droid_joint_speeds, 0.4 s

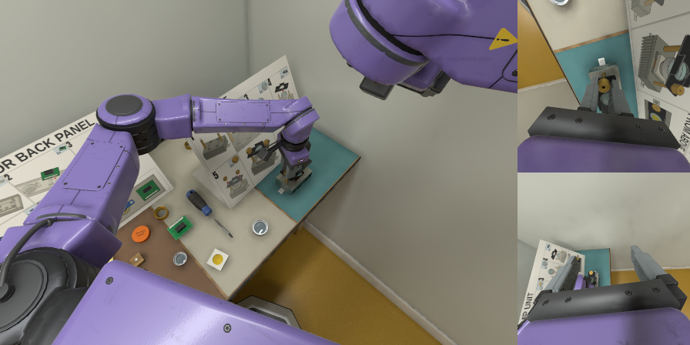R joints 149 23 71 110 57 107 65, 484 -70 467, 74 -27 -62, -34 -94 0, 94. L joints 86 25 83 88 57 98 163, 519 62 101, 0 0 -100, 78 63 0, 22. Torso joints 818. Base. Head 18 56. Camera 118 22 672, 53 17 -83, 31 -95 0

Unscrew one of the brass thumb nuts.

[0.00, 0.00, 0.00, 0.00, 0.00, 0.00, 0.00, 0.00, 0.09, -0.01, -0.12, 0.01, 0.12, -0.10, -1.00, 0.65, 0.000, 0.000, 0.000, 0.000, 0.00, 0.00]
